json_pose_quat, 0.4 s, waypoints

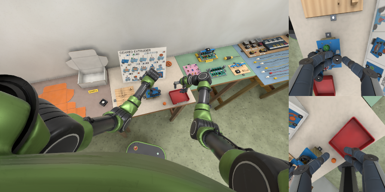R 626 -147 132, 5 20 -98, -22 -95 -21, 36, tips 0 -27 145, 12 25 147, -12 26 147. L 612 83 118, -4 -1 -100, 96 27 -4, 22, tips 0 21 144, 12 -18 146, -12 -19 146. Base. Head 13 63. Camera 96 14 964, 44 10 -89, 22 -98 0
{"right": {"position": [0.626, -0.147, 0.132], "rotation": [0.105, -0.988, 0.113, -0.012], "gripper": 0.036, "thumb": [0.000, -0.027, 0.145], "index": [0.012, 0.025, 0.147], "middle": [-0.012, 0.026, 0.147]}, "left": {"position": [0.612, 0.083, 0.118], "rotation": [0.013, -0.605, -0.796, 0.014], "gripper": 0.022, "thumb": [0.000, 0.021, 0.144], "index": [0.012, -0.018, 0.146], "middle": [-0.012, -0.019, 0.146]}, "base": [0.000, 0.000, 0.000], "head": [0.223, 1.104]}

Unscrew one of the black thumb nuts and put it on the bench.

{"right": {"index": [0.012, 0.026, 0.147]}, "left": {"position": [0.614, 0.083, 0.118], "rotation": [0.011, -0.752, -0.659, 0.006], "gripper": 0.000, "thumb": [0.000, -0.006, 0.132], "index": [0.012, 0.005, 0.137], "middle": [-0.012, 0.002, 0.137]}}
